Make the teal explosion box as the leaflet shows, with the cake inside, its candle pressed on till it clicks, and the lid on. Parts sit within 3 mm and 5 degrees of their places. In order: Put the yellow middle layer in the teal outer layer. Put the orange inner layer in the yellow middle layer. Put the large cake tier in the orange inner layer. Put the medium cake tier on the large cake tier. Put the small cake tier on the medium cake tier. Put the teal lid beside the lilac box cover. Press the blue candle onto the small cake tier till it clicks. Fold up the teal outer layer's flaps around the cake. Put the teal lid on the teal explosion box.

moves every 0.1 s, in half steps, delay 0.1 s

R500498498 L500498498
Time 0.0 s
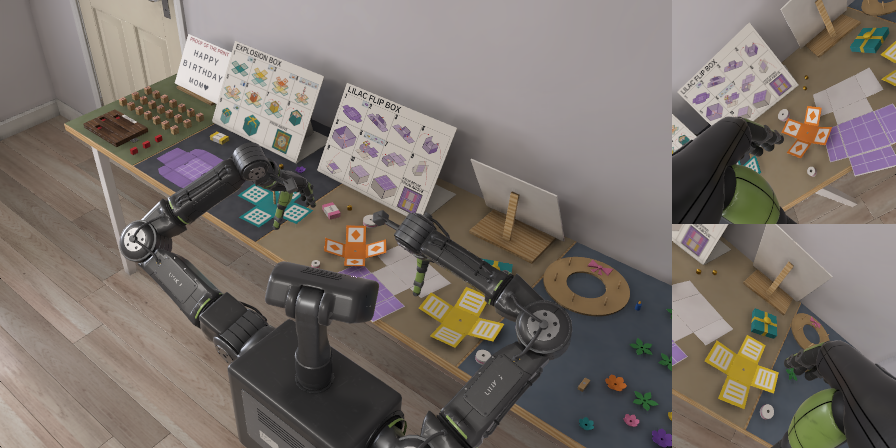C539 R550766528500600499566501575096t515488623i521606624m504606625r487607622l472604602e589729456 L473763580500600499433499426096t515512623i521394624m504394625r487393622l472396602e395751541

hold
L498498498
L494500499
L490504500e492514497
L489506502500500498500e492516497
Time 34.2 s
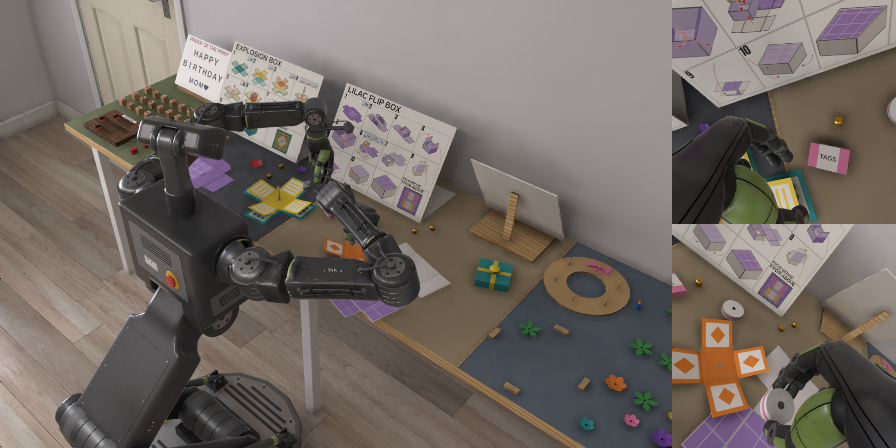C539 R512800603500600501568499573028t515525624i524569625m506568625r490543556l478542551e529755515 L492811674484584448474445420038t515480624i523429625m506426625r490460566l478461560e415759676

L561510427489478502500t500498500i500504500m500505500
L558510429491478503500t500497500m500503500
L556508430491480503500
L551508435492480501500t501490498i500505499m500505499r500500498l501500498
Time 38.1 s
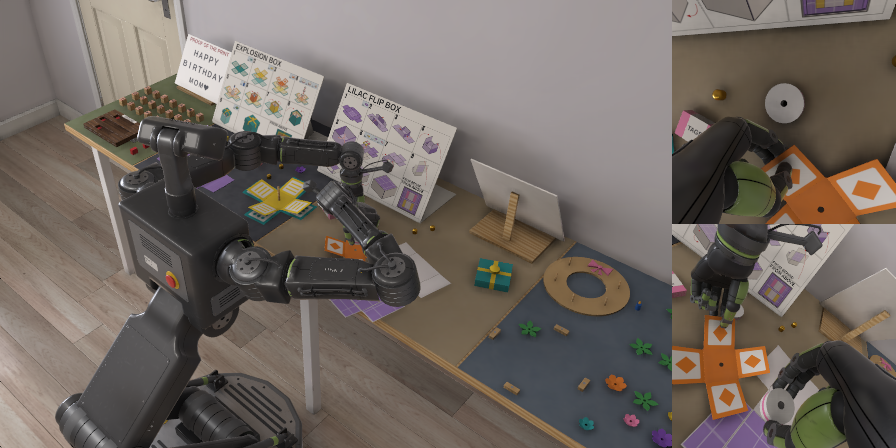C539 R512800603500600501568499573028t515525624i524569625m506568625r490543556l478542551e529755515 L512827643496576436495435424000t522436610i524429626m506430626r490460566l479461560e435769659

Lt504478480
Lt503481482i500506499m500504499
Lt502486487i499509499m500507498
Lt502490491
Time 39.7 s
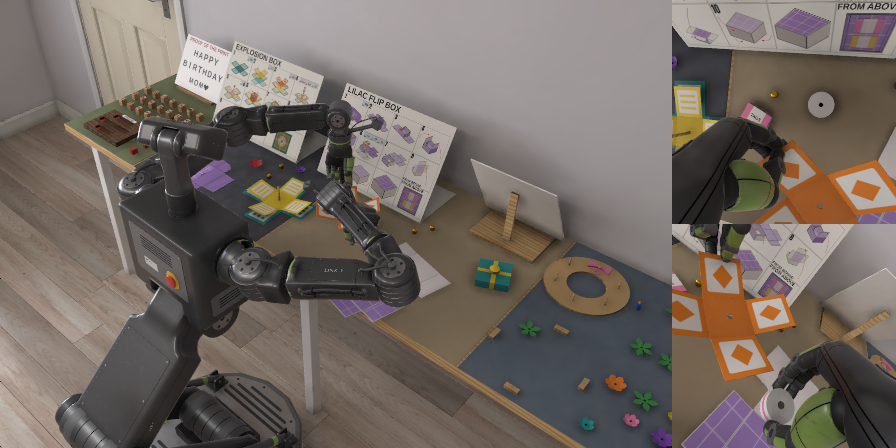C539 R512800603500600501568499573028t515525624i524569625m506568625r490543556l478542551e529755515 L503793651506577436507436423000t522428605i524423626m507425627r490460566l479461560e425751667

L429438549500474500500
L422454554500470500500e426476543
L417468559500468502500e418484541
L413484561500466502500e414496541
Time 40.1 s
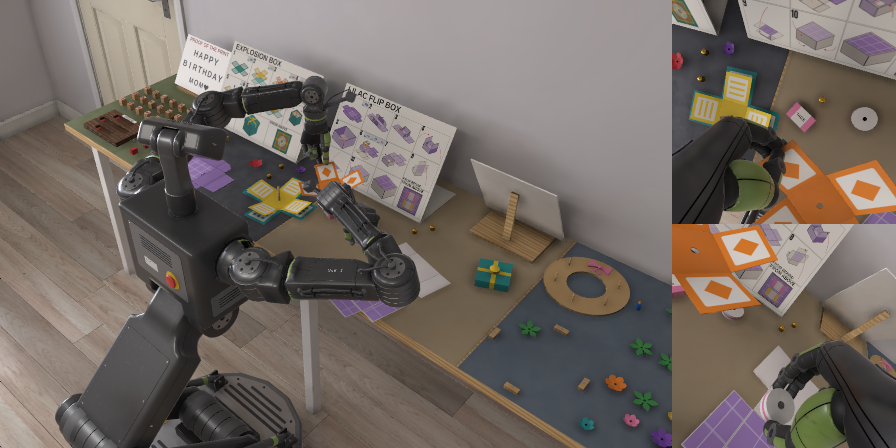C539 R512800603500600501568499573028t515525624i524569625m506568625r490543556l478542551e529755515 L485782665522577440526436427000t522428605i524423626m507425627r490460566l479461560e408746677

L413494561502466500500e413500536
L413498563502466500500
L413498563500466502500
L413502561500466502500
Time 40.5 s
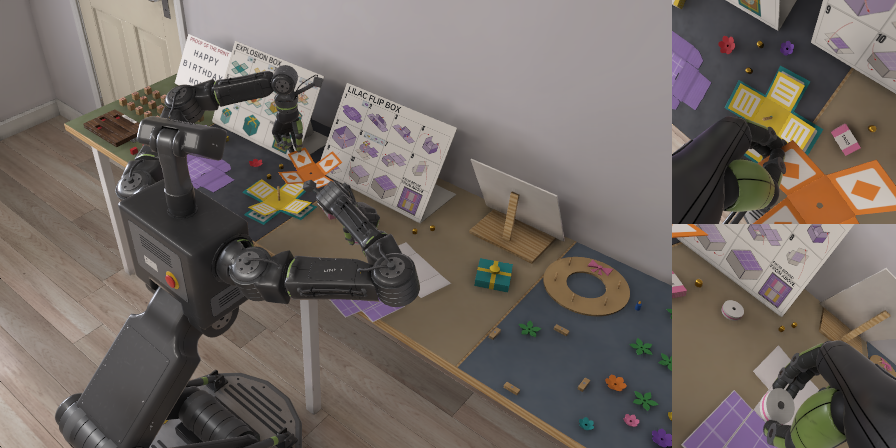C539 R512800603500600501568499573028t515525624i524569625m506568625r490543556l478542551e529755515 L466782679537578449545437437000t522428605i524423626m507425627r490460566l479461560e388747684

L415504559502466502500
L415506561502466502500
L418514557500468500500e422512503
L434536546500474500500
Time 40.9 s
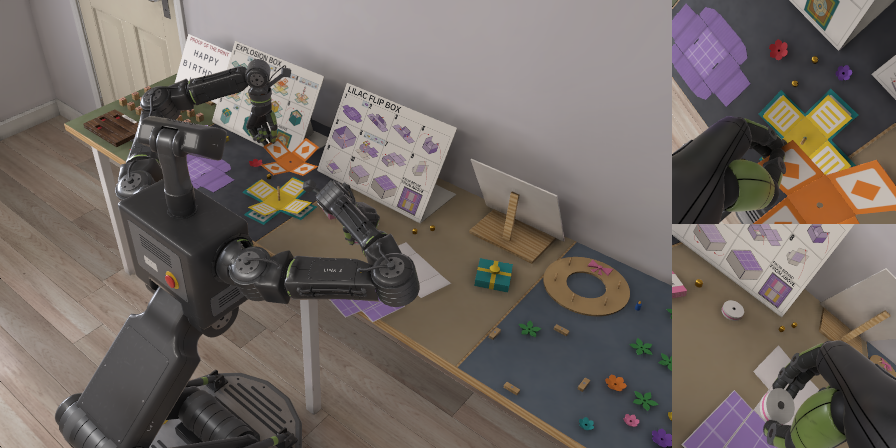C539 R512800603500600501568499573028t515525624i524569625m506568625r490543556l478542551e529755515 L449785693548578460559437449000t522428605i524423626m507425627r490460566l479461560e370750687

L454554531500482502500
L477558515500492502500
L493548503
Rt502510498i499496500 L500526498502500500500
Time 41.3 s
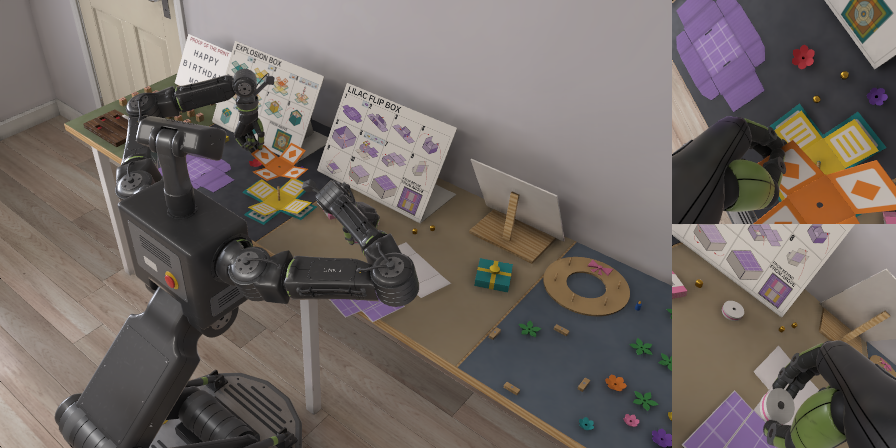C539 R512800604500600501568499573028t515525624i524569625m506568625r490543556l478542551e529755515 L445796696550578462563438453000t522428605i524423626m507425627r490460566l479461560e363756687

hold
L498498498
hold
L498500500
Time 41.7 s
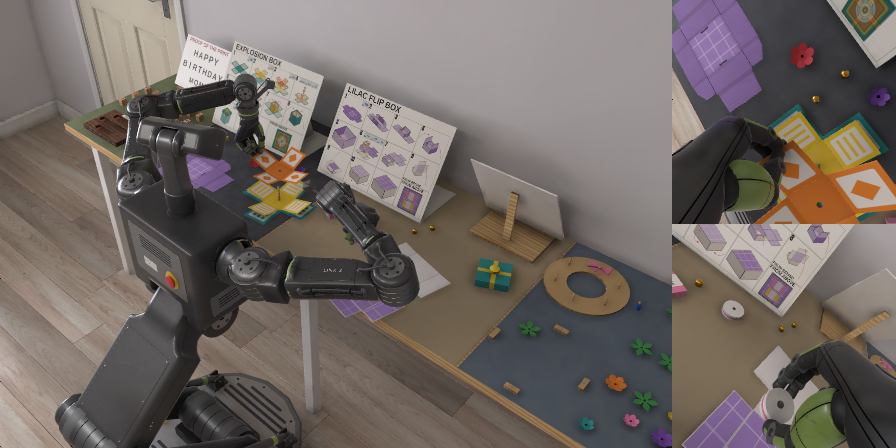C539 R512800603500600501568499573028t516526624i523569626m506568625r490543556l478542551e529755515 L445797696549579463563438452000t522428605i524424626m507425627r490460566l479461560e363756687

L498516502498498502500
L493534503495496503500
Rt499509497i500494498 L493542505495498503500
L491542507495498503500
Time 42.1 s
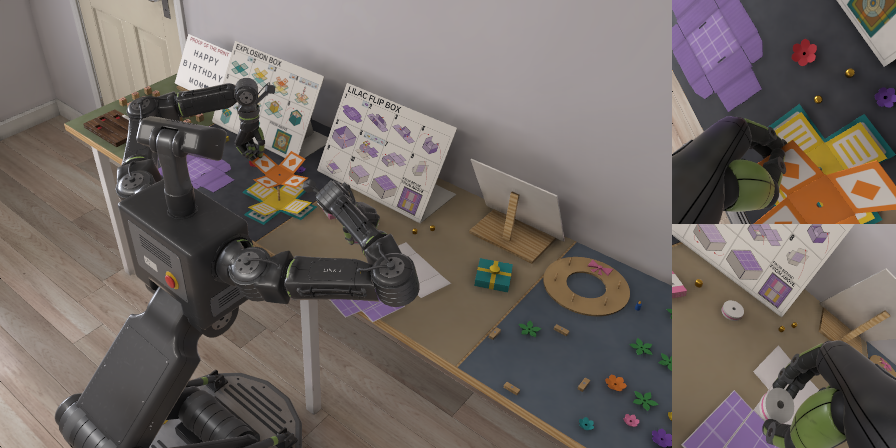C539 R512800604500600501568499573028t516526624i523569626m506568625r490543556l478542551e529755515 L444804697548579462565438455000t522428605i524424626m507425627r490460566l479461560e363759688

L491542505495498503500
L493540505495498503500
Rt501510498i499496499 L495532503e500504500
L498524500498498502500e498500500
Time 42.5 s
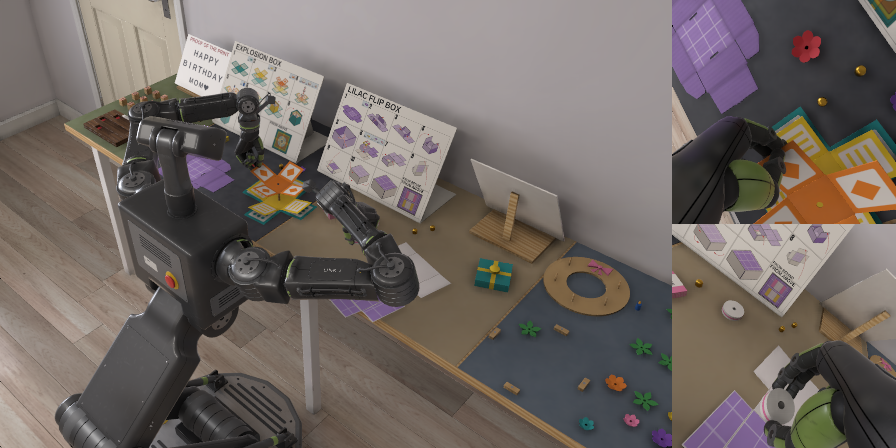C539 R512800604500600501568499573028t515525624i524569625m506568625r490543556l478542551e529755515 L442813698547579460567438458000t522428605i524424626m507425627r490460566l479461560e363762688

L498518498e498504500
L498516498e500506500
L498510498e498506500
Le498502500
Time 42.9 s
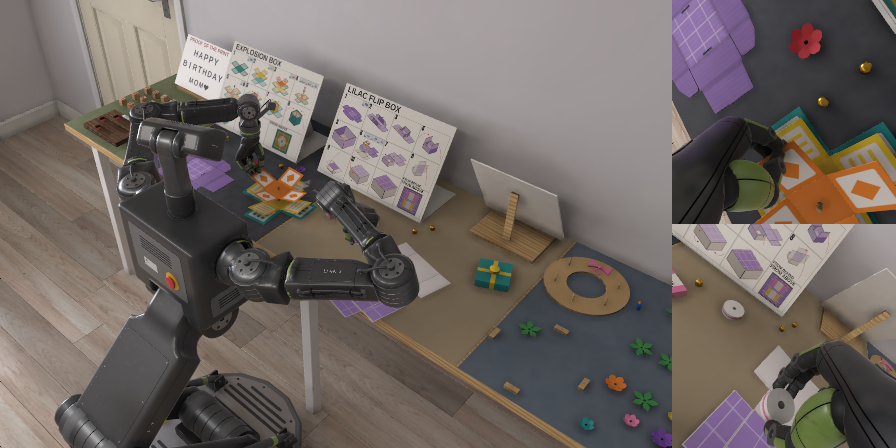C539 R512800604500600501568499573028t515526624i524569625m506568625r490543556l478542551e529756515 L442817698547578460567438459000t522428605i524424626m507425627r490460566l479461560e362763688

hold
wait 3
L502498498
hold
hold
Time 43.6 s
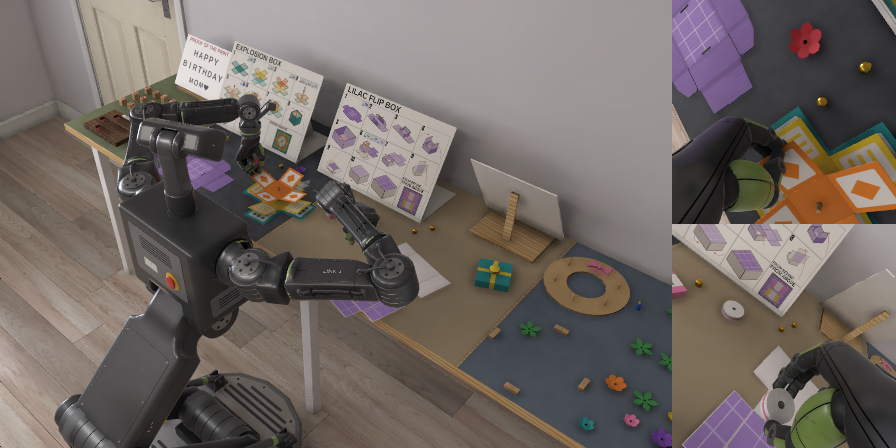C539 R512800604500600501568499573028t515526624i524569625m506568625r490543556l478542551e529756515 L443817698547578460567439459000t522428605i524424626m507425627r490460566l479461560e363763688

hold
L501510496505500505500
L505522495510500512500
L507528493512500516500
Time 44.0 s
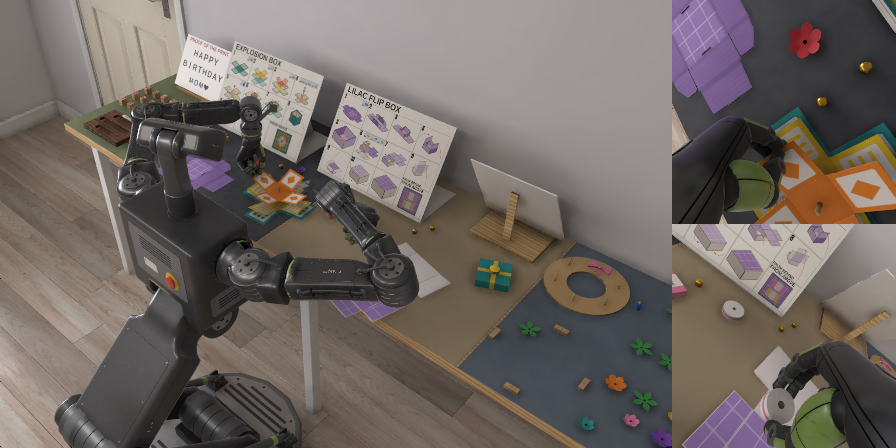C539 R511799604500600501568499573028t515526624i524569625m506568625r490543556l478542551e529756515 L443820697542583463571445456000t522428605i524424626m507425627r490460566l479461560e365763688

L507528493512500516500
L503528496
L500526500
L498516500500500500500
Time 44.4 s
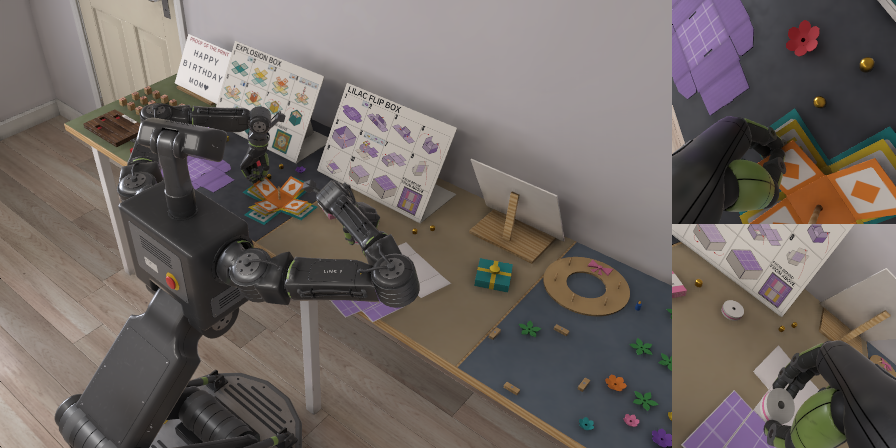C539 R512800603500600501568499573028t515526624i524569625m506568625r490543556l478542551e529756515 L444826697537587467574450454000t522428605i524424626m507425627r490460566l479461560e369764689

hold
hold
Lt502493494i499509499m500507498
Lt501498498i500503500m500502499
Lt500501500i500499500m500499500
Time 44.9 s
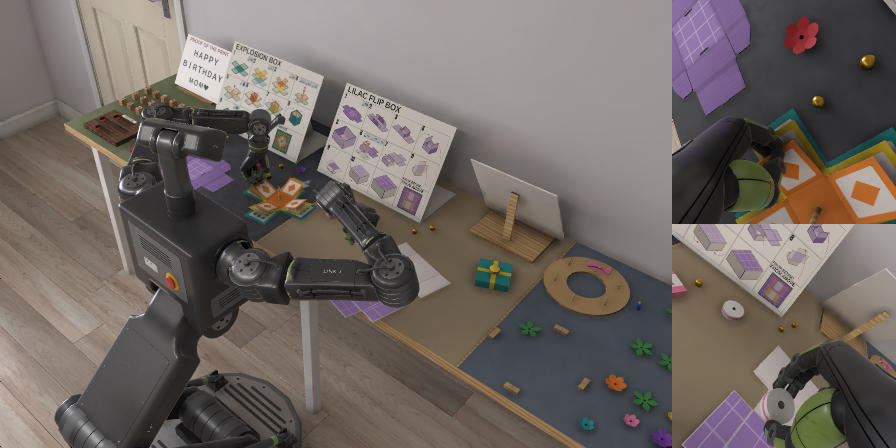C539 R512800604500600501568499573028t515526624i524569625m506568625r490543556l478542551e529756515 L444827697537587467574451454000t522428605i525422626m507424627r490460566l479461560e370765689

Lt500503501i500497500m500497500
hold
hold
Lt497517509i500501499m500503499
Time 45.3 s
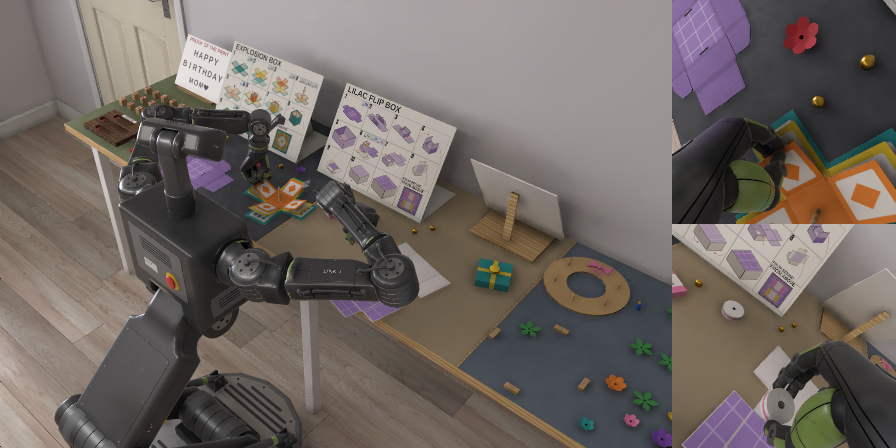C539 R512800604500600501568499573028t515526624i524569625m506568625r490543556l478542551e529756515 L444827697537587467574451454000t522431606i525420626m507422627r490460566l479461560e370765689

L496498501t497517509m499506499
L482494509t496522511i499504499m499508499
L470486519t497519509i499506500m499506499
L466470525t497519508i499509500m500505499
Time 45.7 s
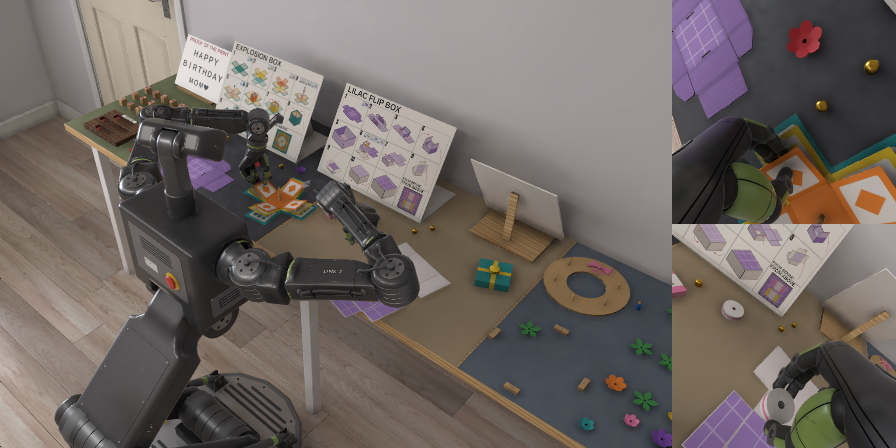C539 R512800604500600501568499573028t515526624i524569625m506568625r490543556l478542551e529756515 L440825700537587467574451454014t518456619i524425625m506430626r490460566l479461560e367764689

L468454521t498517506i500508500
L478438513t498512504
L489428506t499508502i500503500e491466494
L496434501t499505501e501470496
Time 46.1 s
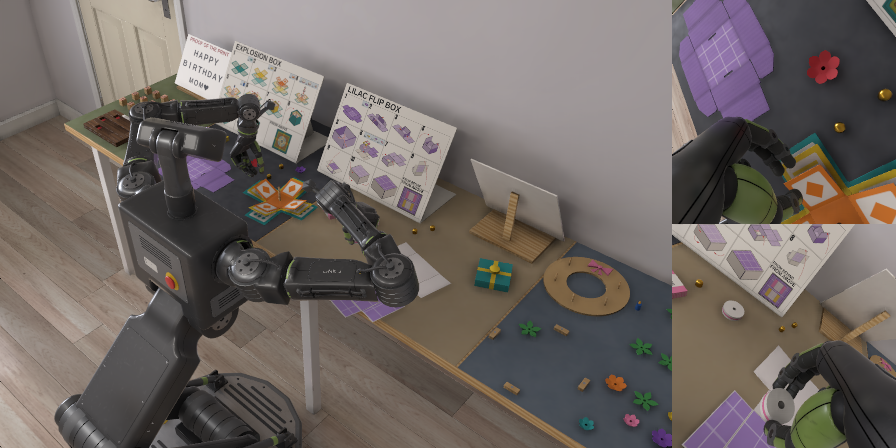C539 R511800604500600501568499573028t515526624i524569625m506568625r490543556l478542551e529756515 L436813703538587467574450454023t516470624i524432625m507432625r490460566l479461560e362760688

L498450498
L498474498
L498490498
hold
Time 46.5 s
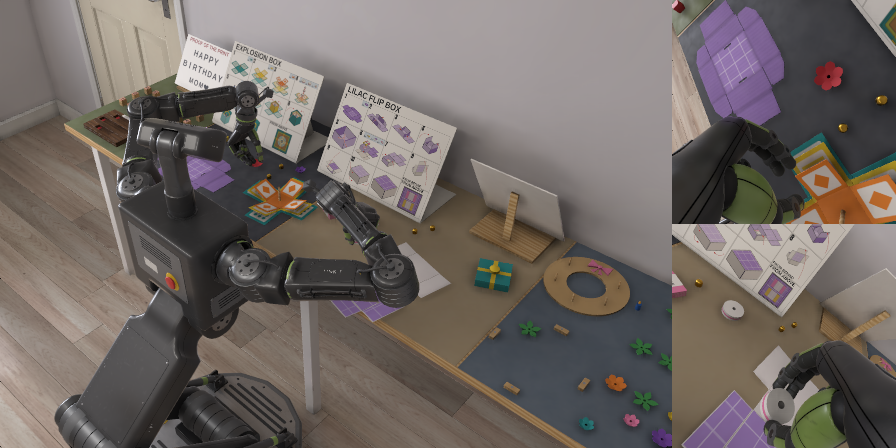C539 R512800604500600501568499573028t515526624i524569625m506568625r490543556l478542551e529756515 L436807703537587467574451454026t515473624i524433625m507432625r490460566l479461560e363757687

hold
L524500488504514503500t500506500i500494500m500495500
L553504476507528505500t500518500i500483500m500483500
L581508465511542508500i500483500
L597508455515550509500
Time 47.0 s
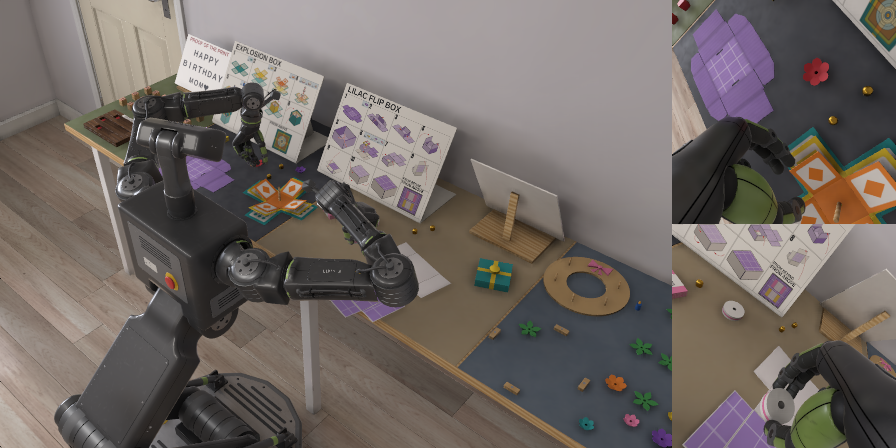C539 R511799604501600501568499573028t515526624i524569625m506568625r490543556l478542551e529756515 L446808699527589464565456438053t515487625i524419626m507419626r490460566l479461560e373756688

L603506452517554507500e599486490
Rt501509499m500495498 L601506452515556505500i500499500e600482482
L602504450518556503500
L602504450518554499500
